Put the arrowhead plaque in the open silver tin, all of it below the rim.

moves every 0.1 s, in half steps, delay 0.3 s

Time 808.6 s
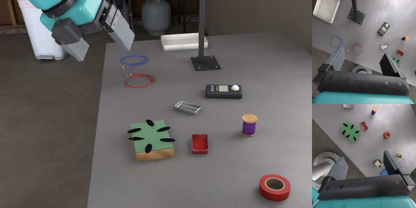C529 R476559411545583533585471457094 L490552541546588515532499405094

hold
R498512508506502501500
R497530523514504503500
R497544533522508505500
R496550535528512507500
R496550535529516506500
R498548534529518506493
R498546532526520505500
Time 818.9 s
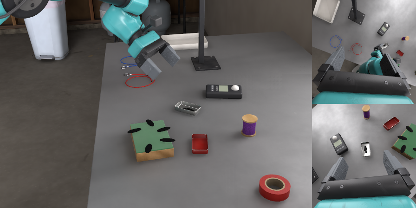C529 R504611501564564458445500416094 L490553541546588515532499405094

hold
hold
hold
hold
hold
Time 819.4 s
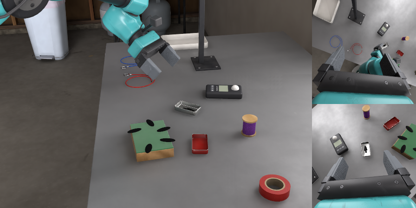C529 R504611501564564458445500416094 L490553541546588515532499405094

done
